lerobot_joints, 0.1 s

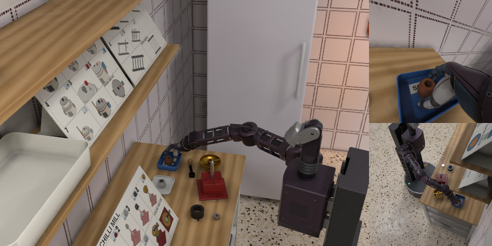R joints 90 27 -116 46 81 -29 75, 740 -217 19, 26 35 -90, 85 -52 4, 53, tips 13 6 105, 20 72 106, 5 72 105, -8 34 53, -18 33 48. Torso joints 599. Base. Camera -122 1212 1281, 40 -75 -53, -89 -46 -3
{"j1.pos": 89.8, "j2.pos": 27.1, "j3.pos": -116.2, "j4.pos": 46.0, "j5.pos": 81.0, "j6.pos": -29.5, "j7.pos": 75.0, "grip.pos": 66, "thumb_x.pos": 12.9, "thumb_y.pos": 6.2, "thumb_z.pos": 105.0, "index_x.pos": 19.9, "index_y.pos": 72.1, "index_z.pos": 105.7, "middle_x.pos": 5.5, "middle_y.pos": 72.3, "middle_z.pos": 105.5, "ring_x.pos": -8.1, "ring_y.pos": 34.4, "ring_z.pos": 53.1, "little_x.pos": -18.5, "little_y.pos": 33.3, "little_z.pos": 48.0, "t1.pos": 598.6, "forward.pos": 0.0, "left.pos": 0.0, "turn_left.pos": 0.0}

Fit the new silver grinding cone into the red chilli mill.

{"j1.pos": 92.1, "j2.pos": 28.1, "j3.pos": -115.8, "j4.pos": 48.3, "j5.pos": 80.8, "j6.pos": -31.6, "j7.pos": 75.3, "grip.pos": 66, "thumb_x.pos": 12.9, "thumb_y.pos": 6.5, "thumb_z.pos": 105.0, "index_x.pos": 19.9, "index_y.pos": 72.0, "index_z.pos": 105.8, "middle_x.pos": 5.3, "middle_y.pos": 73.0, "middle_z.pos": 105.5, "ring_x.pos": -8.1, "ring_y.pos": 34.4, "ring_z.pos": 54.2, "little_x.pos": -18.4, "little_y.pos": 33.5, "little_z.pos": 48.3, "t1.pos": 598.7, "forward.pos": -0.2, "left.pos": 0.0, "turn_left.pos": 0.0}
